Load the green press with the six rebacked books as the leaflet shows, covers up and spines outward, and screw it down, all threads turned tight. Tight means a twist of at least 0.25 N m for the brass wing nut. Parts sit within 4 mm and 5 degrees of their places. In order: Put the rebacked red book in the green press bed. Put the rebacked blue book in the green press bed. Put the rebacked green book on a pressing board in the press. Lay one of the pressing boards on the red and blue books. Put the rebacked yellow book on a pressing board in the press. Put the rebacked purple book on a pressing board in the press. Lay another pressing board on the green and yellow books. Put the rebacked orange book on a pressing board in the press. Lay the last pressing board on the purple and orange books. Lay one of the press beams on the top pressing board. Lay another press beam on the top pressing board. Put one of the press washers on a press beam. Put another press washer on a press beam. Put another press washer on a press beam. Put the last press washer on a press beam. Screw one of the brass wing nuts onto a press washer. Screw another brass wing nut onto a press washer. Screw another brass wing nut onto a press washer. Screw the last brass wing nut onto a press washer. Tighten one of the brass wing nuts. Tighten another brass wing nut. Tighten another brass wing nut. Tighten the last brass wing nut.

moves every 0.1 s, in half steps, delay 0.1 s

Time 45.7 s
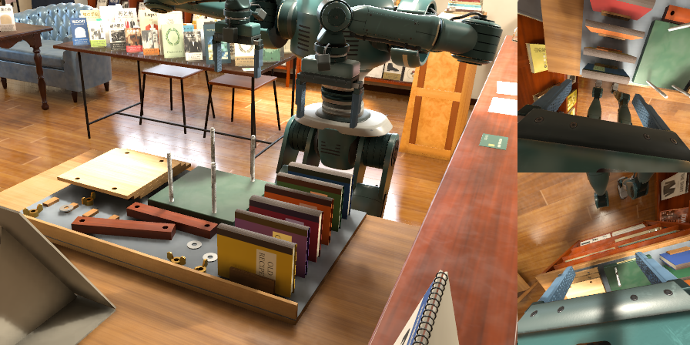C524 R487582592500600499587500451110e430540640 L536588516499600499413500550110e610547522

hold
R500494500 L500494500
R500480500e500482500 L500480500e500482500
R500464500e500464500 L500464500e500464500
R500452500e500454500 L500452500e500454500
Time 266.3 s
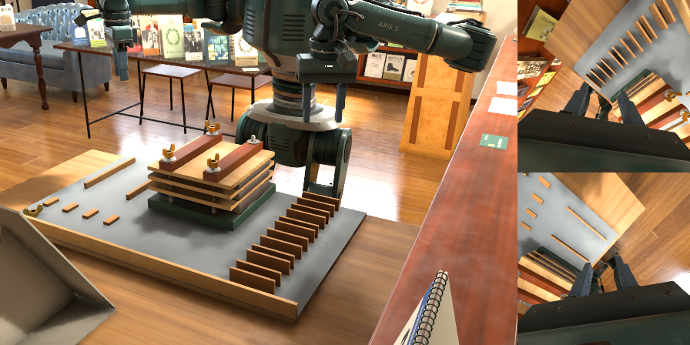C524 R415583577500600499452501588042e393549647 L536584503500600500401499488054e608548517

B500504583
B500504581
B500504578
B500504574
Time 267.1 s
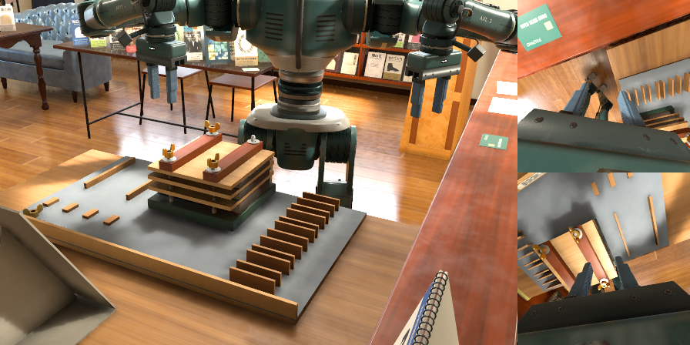C524 R450583532500600499419501558042e400549585 L591584518500600499416499446054e650548562

B500502543
B500502535
B500502526
B500501518
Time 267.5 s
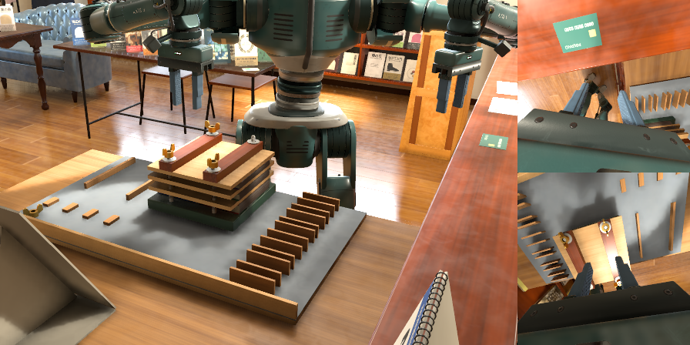C524 R464583523500600499412501547042e407549569 L605584527500600499423499436054e658548578

B500500509
hold
hold
hold
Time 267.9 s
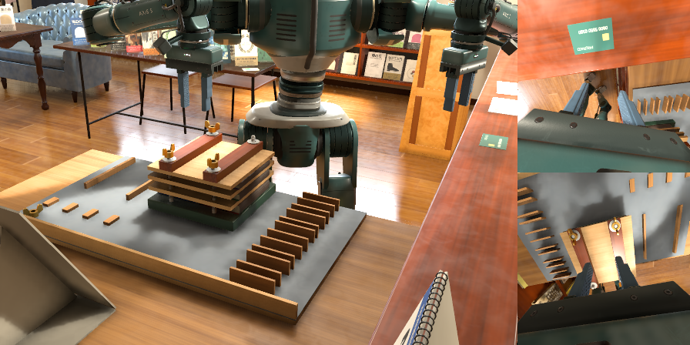C524 R467583520501600499410501544042e409549565 L608584530500600499426499433054e659548583

hold
R480510498500504500494
R455524494500508500500
R427540491500514500493
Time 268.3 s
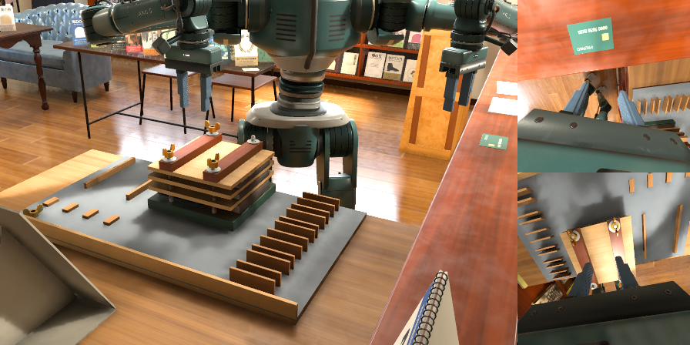C524 R466583520501600499411501545039e408549566 L609584530500600499426500433054e659548582

R407550489500518500500
R394556484500522500500
R389560485500522500500
R389560485500522500500
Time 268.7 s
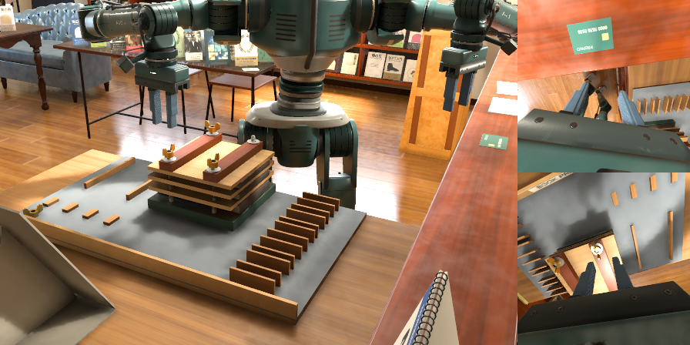C524 R448593517501600499417501556032e403550578 L608583530500600499426500433054e659548582

R389560485498522501500
R388560483498522501500
R386560485500522500500
R389560485500522500500
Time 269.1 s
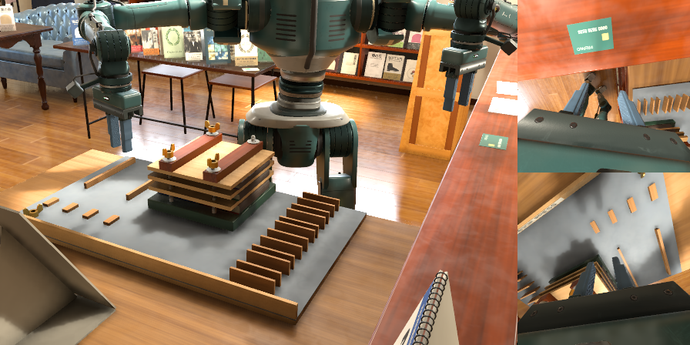C524 R425606514501600499427502569032e400549586 L608583530500600499426499433054e659548582

R389560485498522501500
R389560485498522501500
R391560484500522500500
R395558483500520500500e514520463
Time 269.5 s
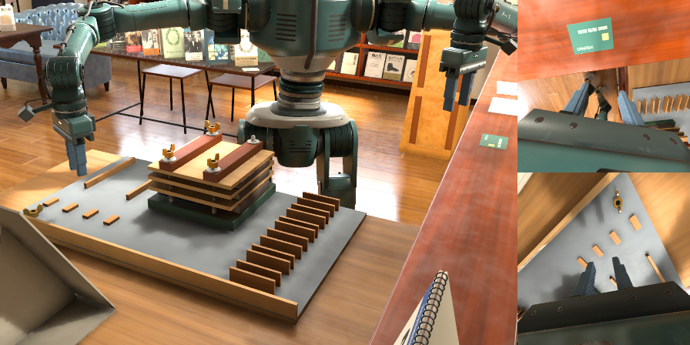C524 R401619510501600498439502580032e400551585 L608583530500600499426499433054e659548582

R402554485498520501500
R423540486498516501500
R450530491498510501500
R478514494
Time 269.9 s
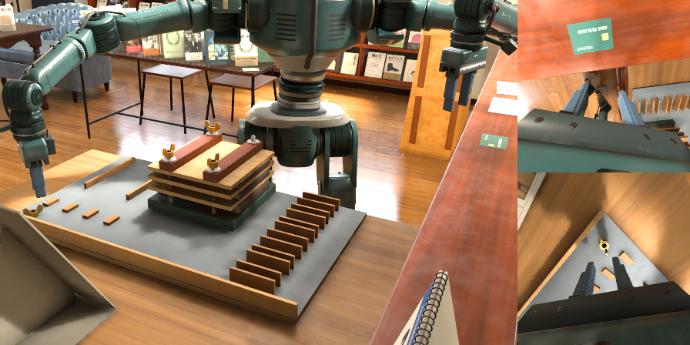C524 R381630507502600498451502587032e404556577 L608584530500600499426500433054e659548582

R495504497500502500500
hold
hold
hold
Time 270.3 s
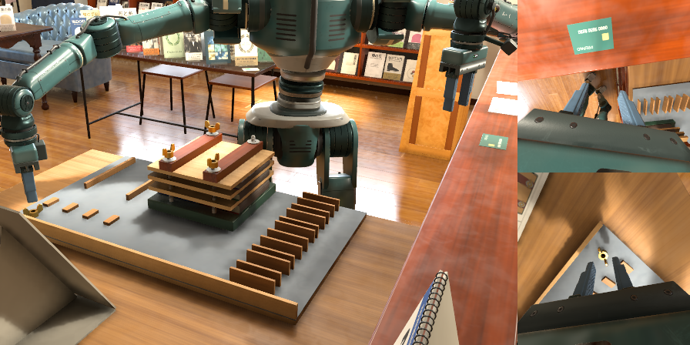C524 R377632506502600498453503588032e405558575 L608584530500600499426500433054e659548582

hold
R500526497
R502550496
R503554498
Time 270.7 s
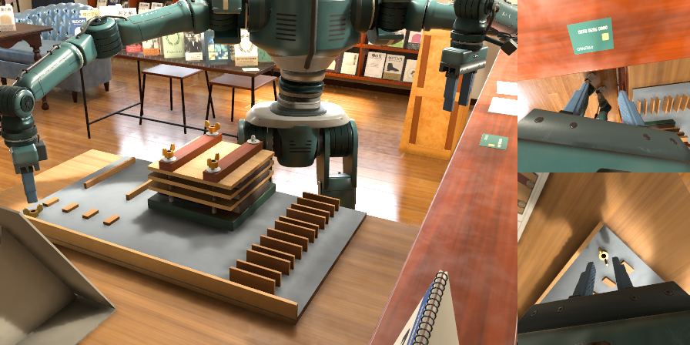C524 R377633506501600498453503588032e405559574 L608583530500600499426500433054e659548582

R500540500
R500522500
hold
hold
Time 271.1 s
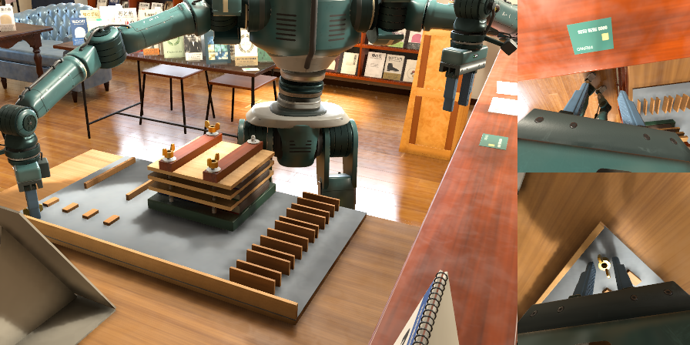C524 R378642506502600498453502588032e408563571 L608583530500600499426500433054e659548582

R498500501501500502468
hold
hold
hold
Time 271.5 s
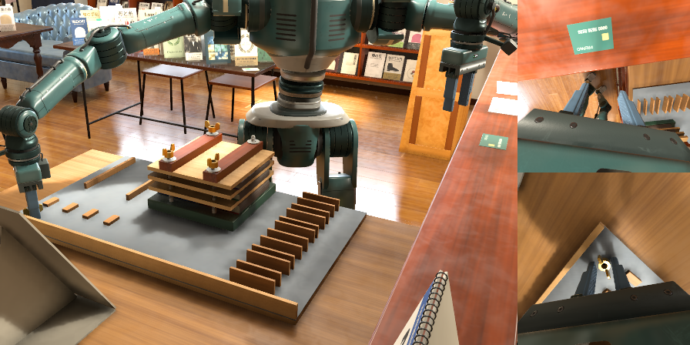C524 R378642506501600499453502588023e408563571 L608584530500600499426500433054e659548582

hold
hold
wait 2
R508476501
R521454504
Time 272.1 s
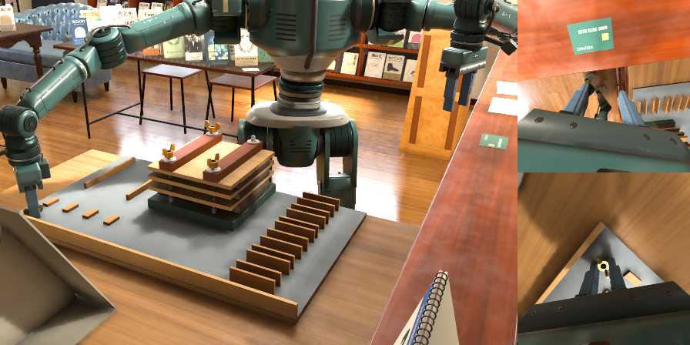C524 R378642506501600499453502588018e408563571 L608584530500600499426500433054e659548582

R551444513
R582448524
R606450532499500498500
R615450534
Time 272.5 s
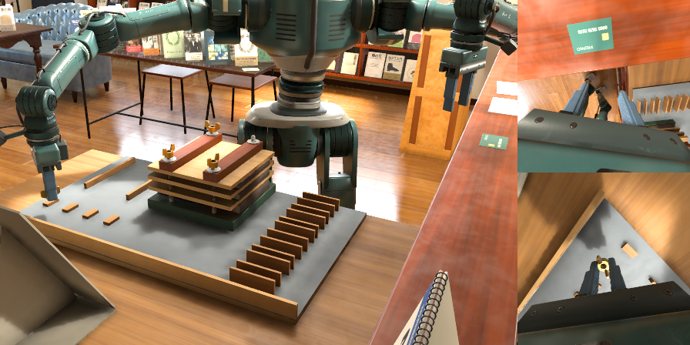C524 R390631510500600498453502588018e402556580 L608584530500600499426500433054e659548582

R620450536
R620450536
R621450535
R620452533
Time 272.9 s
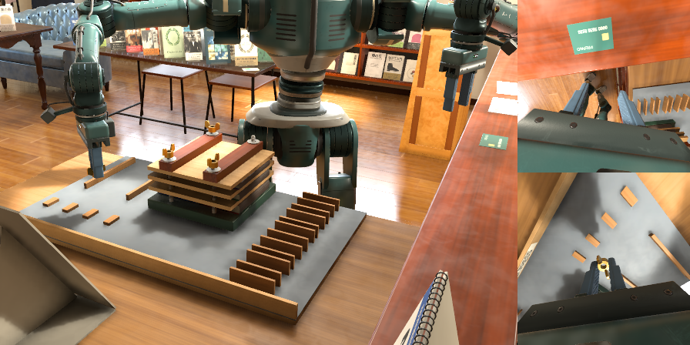C524 R415620517501600498453502588018e399549590 L608584530500600499426500433054e659548582

R620452533
R620450533
R621454535
R623460534e511510456
